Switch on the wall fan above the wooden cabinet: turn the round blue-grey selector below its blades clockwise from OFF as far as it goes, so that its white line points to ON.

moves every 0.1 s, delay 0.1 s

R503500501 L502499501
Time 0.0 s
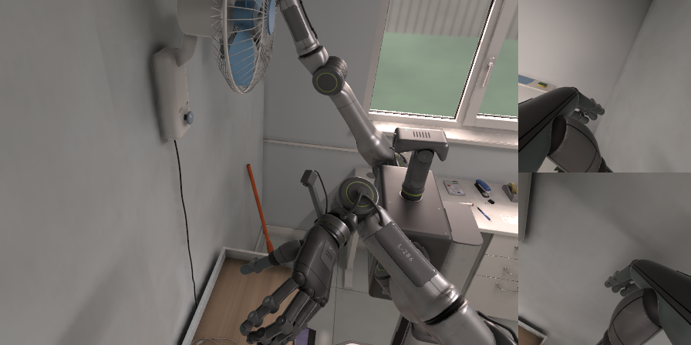C533 R488594570500600500402500522114t518487647i525624648m505625649r485625645l467623622e563608562 L497626349416552486493515599114t518513647i525376648m505376649r485375645l467377622e593645333

L501499504498501501500t500497501i500504501m500504500r500504500l500503501
Re499501499 L498498507495504502500t500493501i500507501m500507500r500507500l500505503
Re496503501 L494498514491507504500t500490501i500509500m500510500r500510500l500507503
Re495504501 L489498521487510506500t500490500i500509500m500510500r500510500l500506503e465530488
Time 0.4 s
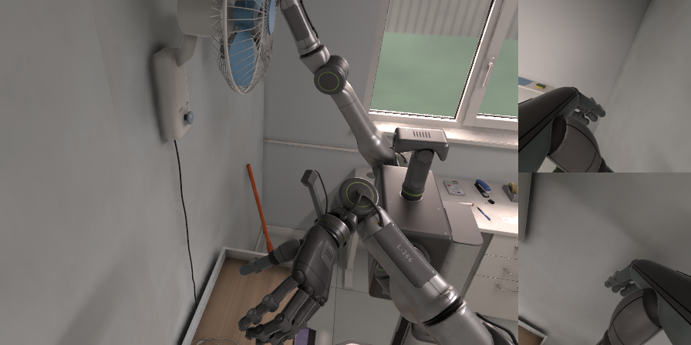C533 R488594570500600500402500522114t518487647i525624648m505625649r485625645l467623622e564607562 L496625350415551487495517598107t518507648i525382650m505381649r485381645l467381624e592646332

Re497502500 L485498528485512507500t500490500i500509500m500510500r500510500l500505502e452537489
Re499501500 L483498535483514508500t500490500i500510500m500510500r500510500l501505502e452536491
L482497540482515509500t500490500i500510500m500511500r500510500l501507503e453533495
L484496541483514509500t500490500i500510500m500511500r500511500l500508503e447535499
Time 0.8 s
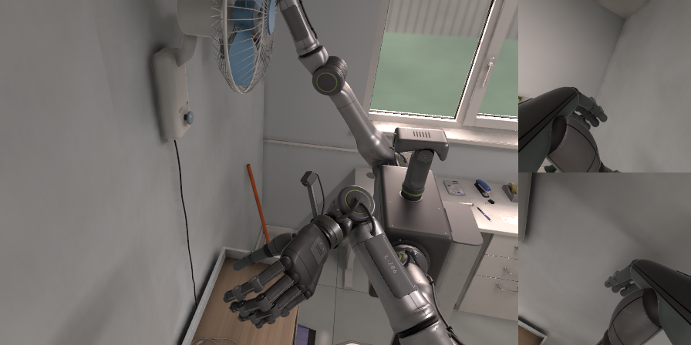C533 R488594570500600500402500522114t518487647i525624648m505625649r485625645l467623622e562608562 L491625358411544490505532594081t518494648i525395649m505395649r485394645l467389628e581655329

L486495540484513508500t500491500i500504500m500505500r500505500l500510502e442536503
L487495541485512508500t500498500i500504500m500505500r500505500l500506500e437538507
Re497503500 L485495545485513508500t500498500i500504500l500503500e431539514
Re497503500 L483495550484513509500t500495500m500502500l500503500e426540521
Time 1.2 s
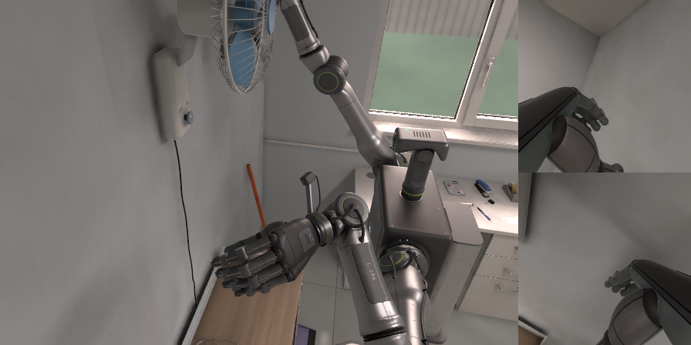C533 R488594570500600500402500522114t518487647i525624648m505625649r485625645l467623622e563607562 L486624370406535496514549586064t518486648i525403649m505404649r485403645l467399630e565665329

Re499502500 L483495555483513509500t500500499i500501500m500501500l500502500e421541529
Re499501499 L485495558483513510500t500499500i500501500m500501500l500502500e421541537
Re499501499 L487494559484512509500t500501500i500500499e422540544
L488494560484511509500
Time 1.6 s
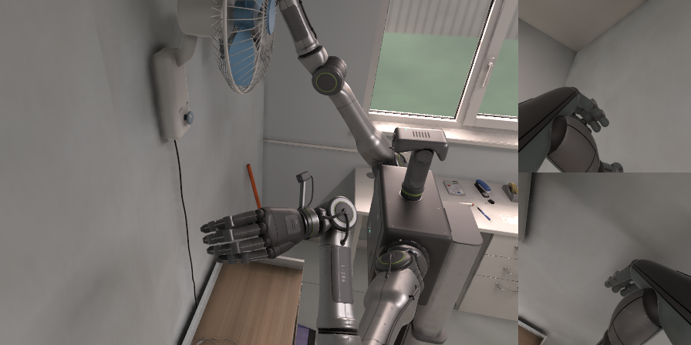C533 R488594570500600500402500522114t518487647i525624648m505625649r485625645l467623622e562608562 L481622384404528502520563575060t518484648i525405649m505405649r485404645l467402630e542677336

L489494560485510509500i500499500
L489495560485509508500
L490496560486509508500
L491496561486508508500
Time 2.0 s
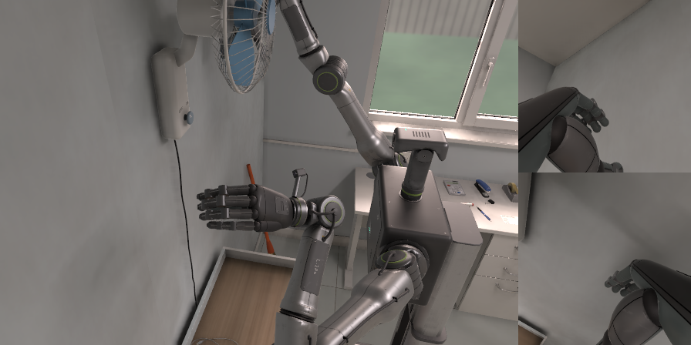C533 R488594570500600500402500522114t518487647i525624648m505625649r485625645l467623622e563607562 L476620404402520509522577560060t518483648i525405649m505406649r485404645l467402630e520687352

L492497561487507507500
R504501501 L494497561487506507500
L495497562487506506500
L496498562487505506500
